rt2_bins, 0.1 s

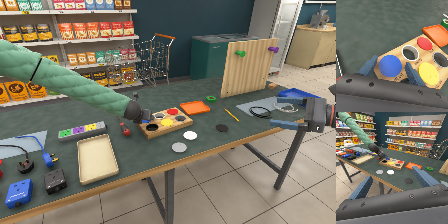R 782 -76 246, 20 96 -20, 95 -14 27, 110. L 847 484 46, 76 14 -63, 18 -98 -1, 76. Camera 146 39 551, 79 36 -50, 41 -91 0

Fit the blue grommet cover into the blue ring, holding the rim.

0 128 128 128 128 128 128 0 124 127 141 128 128 128 79
